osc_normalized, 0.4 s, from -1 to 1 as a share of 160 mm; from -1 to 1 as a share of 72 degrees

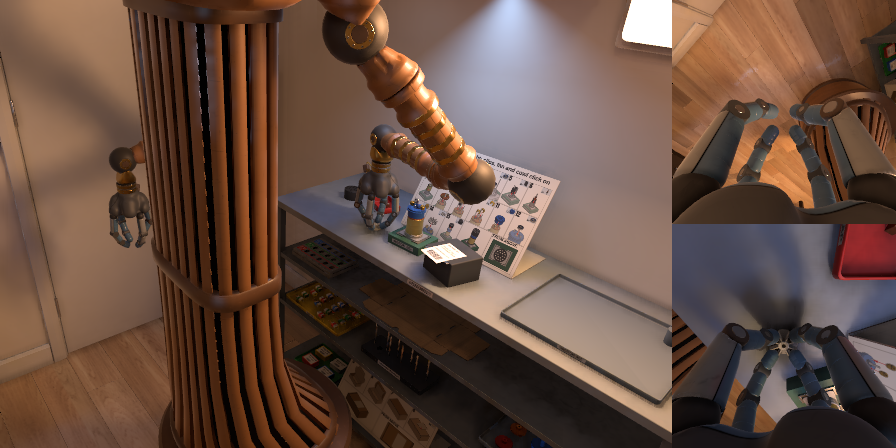R 472 19 825, 0 0 -100, 40 -92 0, 28, tips 0 -23 178, 24 0 180, -1 25 179, -26 0 179. L -115 559 702, 0 0 -100, 99 17 0, 30, tips 0 25 179, 24 0 179, 0 -25 179, -25 0 179. Base. Camera -652 -1023 1589, 60 66 -45, 76 -65 5

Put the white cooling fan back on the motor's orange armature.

[0.008, -0.047, 0.347, 0.000, -0.001, 0.065, 0.87, 0.000, 0.000, 0.000, 0.000, 0.000, 0.000, 0.000, 0.000, 0.000, 0.000, 0.000, 0.000, 0.000, 0.000, 0.000, 0.000, 0.000, 0.000, 0.69, 0.000, 0.000, 0.000, 0.000, 0.000, 0.000, 0.000, 0.000, 0.000, 0.000, 0.000, 0.000, 0.000, 0.000, 0.000]
